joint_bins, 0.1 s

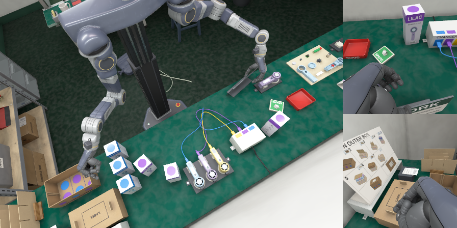R joints 89 13 -48 113 -1 -67 72, 419 -523 307, 71 -3 -71, -6 -100 -1, 0, tips 21 44 80, 17 46 124, 7 44 74, -10 40 66, -22 39 60. L joints 97 61 -96 69 94 -59 -10, 388 475 149, -14 -49 -86, -94 -21 28, 43, tips 15 -18 124, 21 -76 125, 4 -77 125, -12 -77 122, -27 -79 109. Torso joints 746. Base. Camera 739 -220 1111, -42 16 -90, 56 82 -12

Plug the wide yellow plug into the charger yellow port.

128 128 128 128 128 128 128 0 128 128 128 128 128 128 128 128 128 128 128 128 128 128 128 129 127 129 124 131 124 119 116 128 128 128 128 128 128 128 128 128 128 128 128 128 128 128 128 128 128 128
